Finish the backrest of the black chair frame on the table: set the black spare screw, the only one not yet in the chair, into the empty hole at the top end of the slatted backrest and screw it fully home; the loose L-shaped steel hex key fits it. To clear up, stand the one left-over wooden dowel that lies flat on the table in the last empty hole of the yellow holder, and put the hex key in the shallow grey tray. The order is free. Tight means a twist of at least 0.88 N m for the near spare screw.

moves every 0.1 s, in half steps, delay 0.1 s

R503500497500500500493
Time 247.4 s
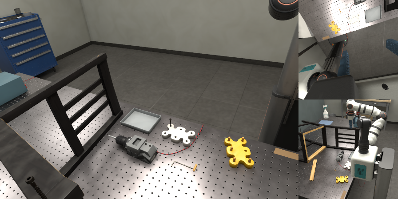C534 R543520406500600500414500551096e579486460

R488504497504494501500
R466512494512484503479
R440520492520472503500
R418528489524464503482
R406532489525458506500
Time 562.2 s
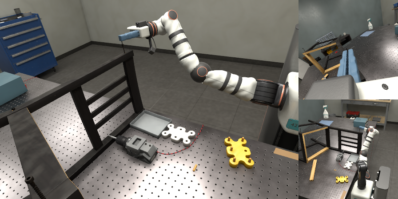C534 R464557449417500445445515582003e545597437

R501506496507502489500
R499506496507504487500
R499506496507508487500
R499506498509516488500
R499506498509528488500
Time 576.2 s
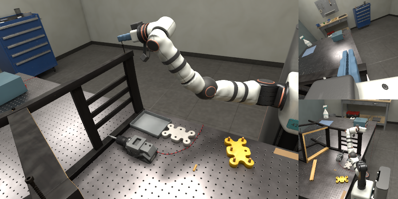C534 R464557451417523550552503585003e543601410

R501504496498484500500
hold
hold
R502496499499498498500
R502490499496490499500
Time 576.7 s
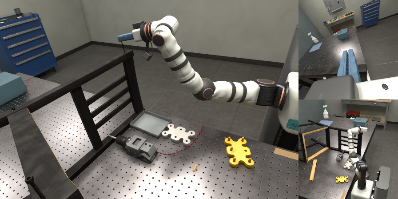C534 R464557451413523544546503589003e543601411

R500492498493456504500
R499494494490420508500
R503494495489406512500
R509494496488406516500
R511494496490426518500
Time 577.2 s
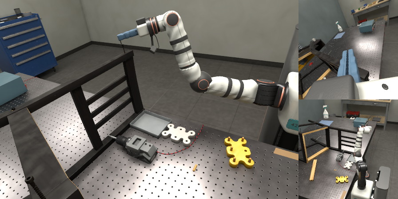C534 R463556450403519487489512599003e542600423

R509494498490450518500
R507496497490464516500
R504498499489468514500
R504500501489470514500
R506500499491472514500
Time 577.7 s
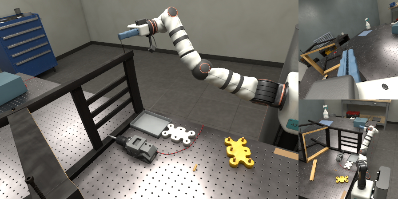C534 R464555450418499443443516581003e548591437

R506504499
R507504497500500502500
R504504493
hold
hold
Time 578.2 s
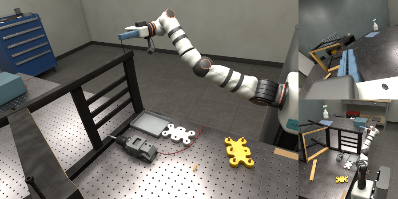C534 R464556449421495438438515577003e548592439

hold
hold
R502504499500504500500
R502504499500506500500
R503504497502504500500
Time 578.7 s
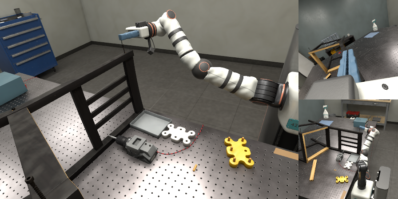C534 R465556450420495440440515579003e546596439

R505504497502504499500
R507504497503504497500
R505504497503504497500
R502504499503504495500
R503502497504504493500
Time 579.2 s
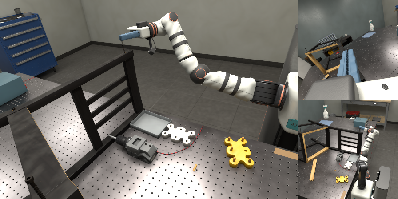C534 R465557450417498444444515582003e545599438

hold
hold
hold
R500504498503500495500
R499506496509502490500
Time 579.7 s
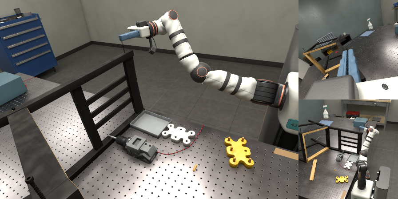C534 R465557450417502444445515582003e546595437

R499506496509504488500
R499506496507508487500
R499506498509516488500
R499508498509528490500
R498508500507542489500
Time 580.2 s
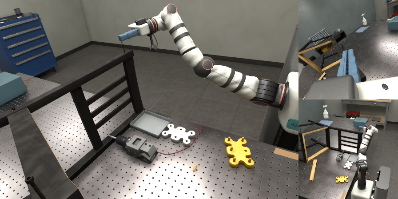C534 R464557449412513453455514588003e548589434

R498506500508552492500
R498506500508558492500
R498508501509568490500
R497508503509580490500
R499508504510586490500
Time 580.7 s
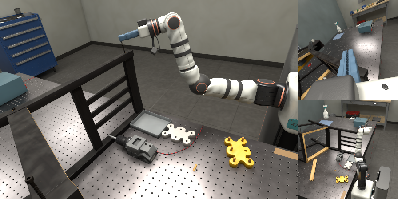C534 R464557450403521513516509598003e541604420

R499508504511584488500
R501508504509572490500
R501508502506560491500
R501508502504554493500
R502506500503536495500
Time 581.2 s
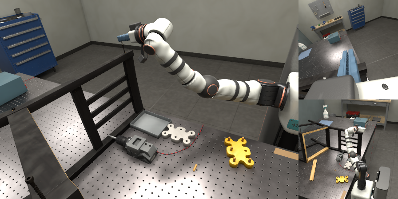C534 R464557451428523565567500574003e544597408

hold
R500506500499494498500
R502506499496476501500
R501506496495466503500
R501506496498466501500
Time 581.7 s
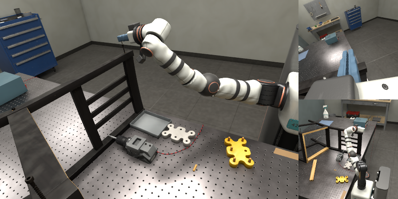C534 R464557451425523562564501577003e545595408

R501506496498472501500
R501504496496478499500
R500504498499484498500
hold
hold
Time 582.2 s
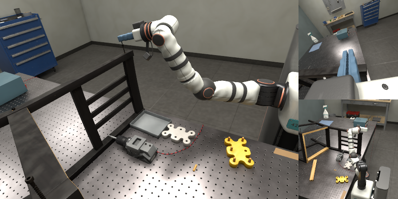C534 R464557451413523544546503589003e543602411

R503496497498498500500
R500490498498490500500
R500492498493456503500
R501494494490422508500
R503494497489406514500
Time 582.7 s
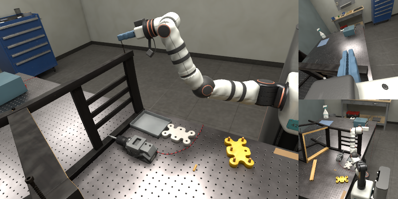C534 R463557450405523523525507597003e543600414

R507494497488406516500
R509494496490426518500
R509494496490450518500
R507496496490464516500
R506498499489468514500
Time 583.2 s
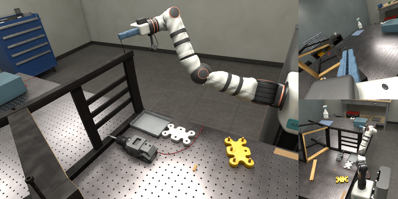C534 R464555449412506453454515588003e545595434

R505500503489470514500
R506500501491472514500
R504504499
R507504496500500502500
hold
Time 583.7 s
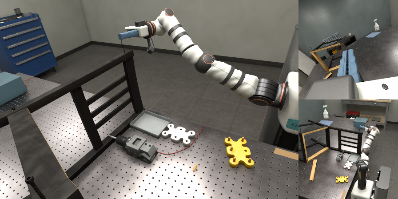C534 R465556450421495438438515577003e548591439

hold
R503500497500500500500
R504500499
hold
R503502497
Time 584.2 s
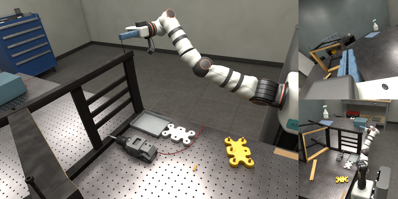C534 R465556450421495439439515577003e548592439

R501504496500502500500
R503504497500506500500
hold
R505504497502504499500
R504504499503504497500
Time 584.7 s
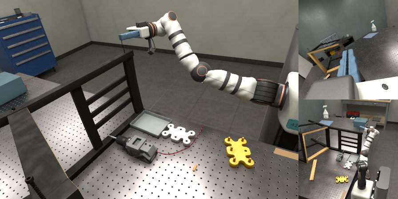C534 R465556450419495442442515580003e545599439

R504504499503504497500
R503506497503504495500
R503506497506504493500
R503502497503502495500
hold
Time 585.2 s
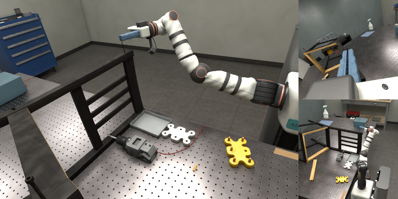C534 R465557450417500444445515582003e545597437

hold
R501504496503502495500
R499506496507502489500
R499506496509502488500
R499506496509506488500
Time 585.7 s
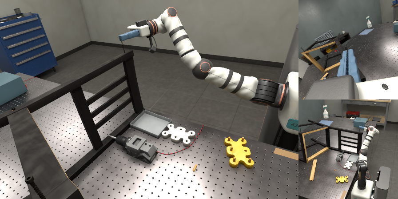C534 R465557450416505445446515583003e547593436

R499506498509518488500
R499508498507530487500
R498508500507542489500
R498506500508550492500
R498506500510558492500
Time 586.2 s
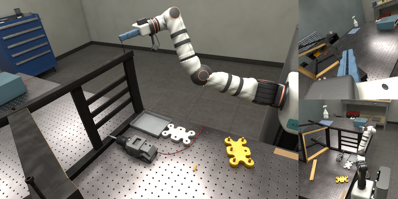C534 R464557450405517474476513596003e543600429

R498508501508570492500
R497508503509580490500
R497508503509586488500
R499508504509584488500
R501508504509570490500
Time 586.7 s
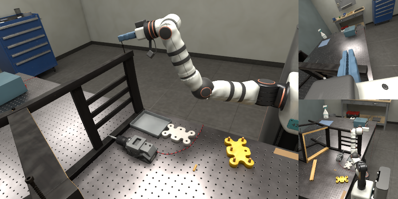C534 R464557451413523543545505589003e543601412

R501508502506558491500
R501508502506554493500
R502506500505538495500
hold
R500506500496492499500
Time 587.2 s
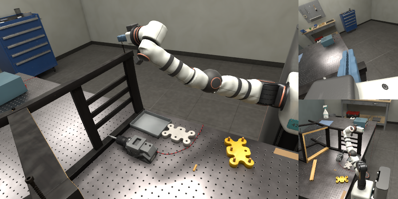C534 R464557451435523572574498567003e547592409

R502506499496474501500
R500506498496466501500
R500506498496468501500
R500506498498472501500
R501504496498476500500
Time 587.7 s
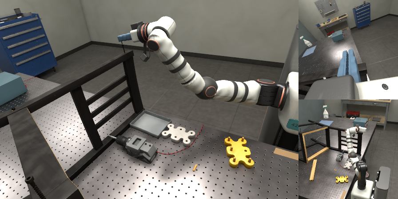C534 R464557451418523552554503584003e544599409

R501504496498486500500
hold
R500504498500498498500
hold
hold
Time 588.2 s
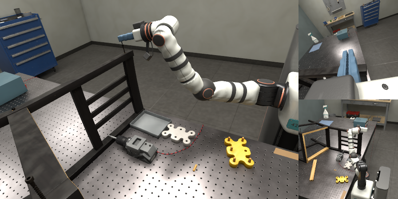C534 R464557450413522544546503589003e543602411

R502496499499498498500
R500490498496490499500
R500492498493456504500
R501494496490420508500
R501494494491406512500
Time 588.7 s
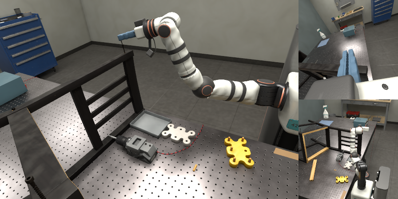C534 R463556450404522514516509598003e542601418

R507494496488406516500
R511494496488426518500
R511494496490452518500
R507496496490464516500
R504500499489468514500
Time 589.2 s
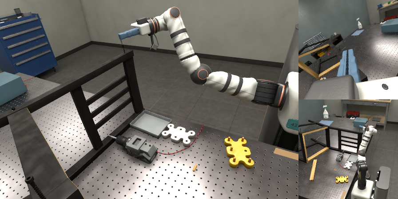C534 R464556449410508456458514589003e544596432

R503500503489470514500
R506500501491472514500
R507502497
R505504497500500502500
R503504495
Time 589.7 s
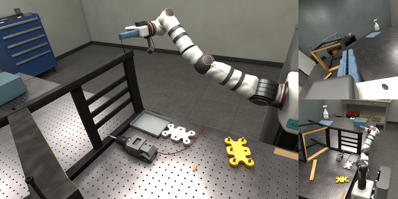C534 R465556450422495438438515577003e550589440

R503502495500502500500
hold
hold
R503502497500502500500
R503504497500504500500
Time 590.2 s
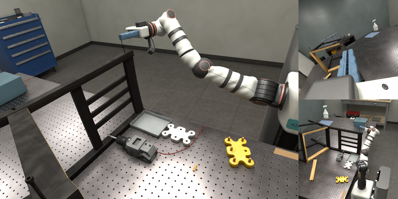C534 R465556450421495439439515578003e547593439

R503502497500504500500
R505502497502504499500
R506502499503506497500
R504504499503506497500
R503504497503504495500
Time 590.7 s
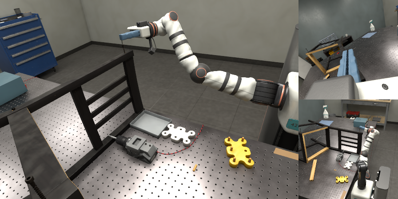C534 R465557450417497444444515581003e545600439

R503502497505502495500
hold
R503500497500500498500
R503500497500500498500
hold
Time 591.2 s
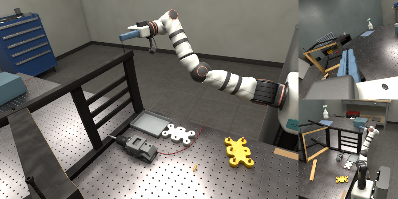C534 R465557450417501444445515582003e546596437

hold
R500504498503502495500
R501504496506502491500
R499506496507504489500
R499506496507506487500
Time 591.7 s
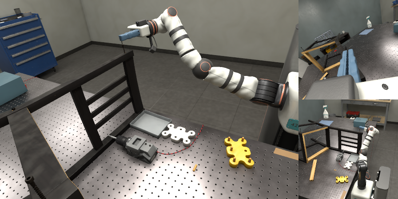C534 R465557450416507446447515584003e547591436

R499506498507516487500
R499508498509530488500
R496508499509544490500
R498506500508552492500
R498506500508556492500
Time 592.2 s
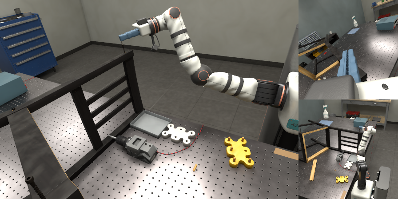C534 R464557450405517475477512597003e543600429

R498508501508568492500
R497508503509580490500
R497508503509586488500
R499510504509584490500
R501508502509572490500
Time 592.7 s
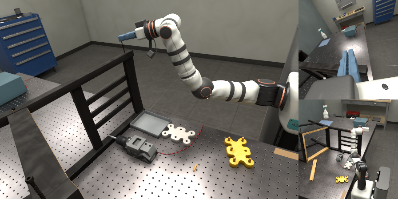C534 R464557450412522543545505589003e543602412

R499508504506558491500
R501508504506552491500
R502506500503538495500
hold
R500508500498494500500
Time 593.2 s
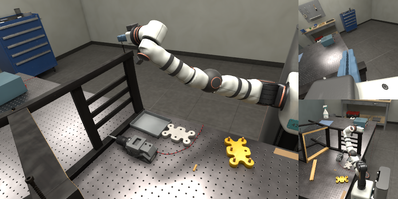C534 R464557451435523572574499567003e547591409

R502508499496474501500
R500506498496466501500
R500506498496468501500
R500506498498472501500
R500504498498476501500
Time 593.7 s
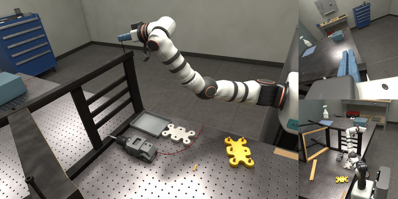C534 R464557451417523550552503585003e543601410

R500504498498486500500
R500504498499494498500
hold
hold
R503496497500498500500
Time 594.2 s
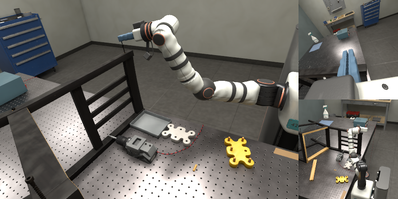C534 R464557450413523544546504589003e543601411

R500490498498490500500
R500492498493456503500
R501494496490422510500
R502494499489406514500
R507494497489404514500
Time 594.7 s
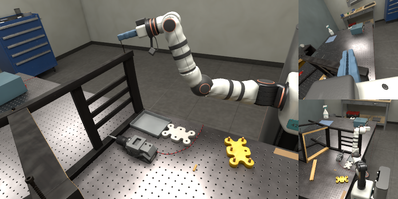C534 R463556450402521506508510599003e542601418

R511494496490424518500
R511494496490452518500
R507498497490466516500
R504498499489468514500
R503500503489468514500
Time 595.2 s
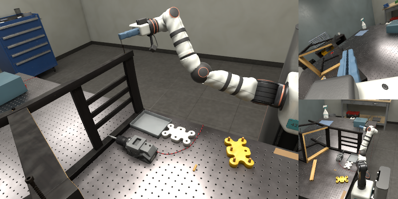C534 R464556450415503448449516584003e546593435

R506500501491472514500
R506502499
R507504496500502502500
hold
hold
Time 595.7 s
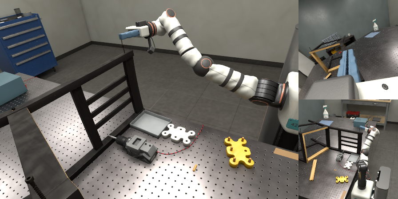C534 R465556450421496439439515578003e548591439

hold
hold
hold
hold
R500504498500502500500
R502504499500504498500
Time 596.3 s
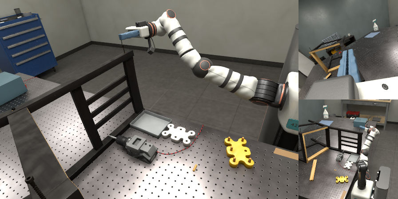C534 R465556450421495439439515578003e548593439

R505504497500506498500
R505504497502506500500
R505504497502504499500
R504504499503504497500
R503504497506504493500
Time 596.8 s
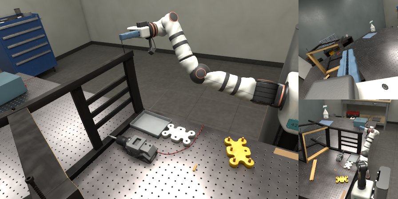C534 R465556450418496443443515581003e545600439

R503506497506502491500
hold
R503500497
hold
hold
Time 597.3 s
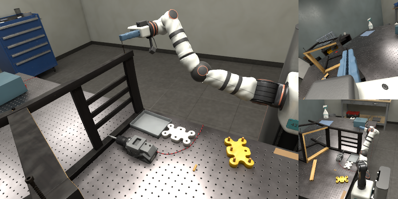C534 R465557450417501444445515582003e546596437

R501504496503502495500
R499506496506504491500
R499506496507504489500
R499506496507506487500
R497506495509516488500
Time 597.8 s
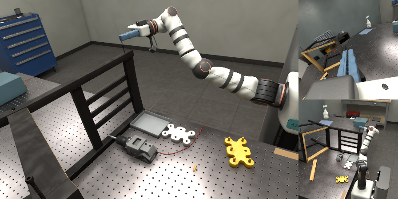C534 R465557450416506446447515584003e547591436

R497506497509528488500
R498508500507542489500
R498506500506552491500
R498506500508558492500
R498508500509568490500
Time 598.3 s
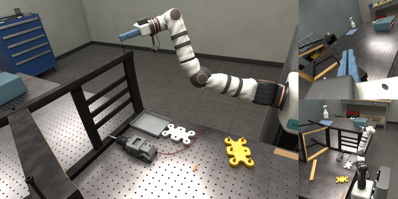C534 R464557450405517475477513596003e543600429

R498508501510580490500
R497508503511586488500
R499508504509584488500
R500508502508572492500
R501508502506560491500
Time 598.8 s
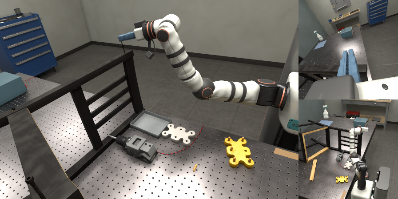C534 R464557450416523549551503586003e543600410

R501508504504552491500
R502506500503536495500
hold
R500506500498494500500
R502506499496476501500
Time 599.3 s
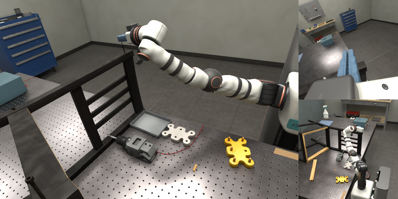C534 R464557451434523571573499568003e546592408

R500506498496466501500
R500506498496466501500
R502506499498472501500
R500504498498478501500
R500504498498486500500
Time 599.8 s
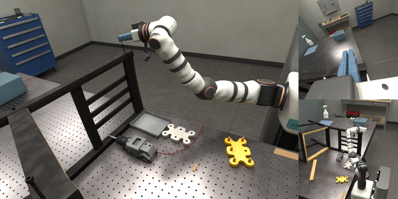C534 R464557450416523550552503585003e543601410

hold
hold
R501496496499498498500
R500490498498490500500
R500492498493456504500
